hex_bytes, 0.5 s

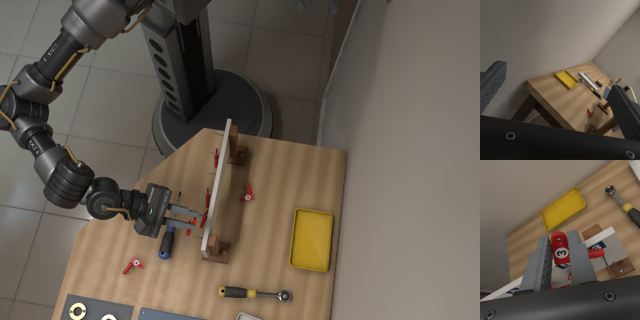R -110 1053 233, 86 50 -12, -32 34 -88, 18. L 232 1099 866, 31 -1 -95, -87 -40 -27, 110. Camera 1325, 0 94 34, 100 0 0

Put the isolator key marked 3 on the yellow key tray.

9516B2C9962F5E8753FFF8008018017FF800800000
